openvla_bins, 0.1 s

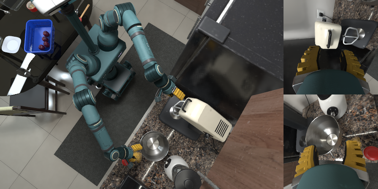R -29 372 1087, 71 21 68, -45 87 21, 64. L 181 5 892, 64 52 56, -54 -21 81, 50. Camera 1351, 0 -17 -99

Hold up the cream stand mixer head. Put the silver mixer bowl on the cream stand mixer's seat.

131 132 132 130 128 130 183 130 131 129 127 130 125 141
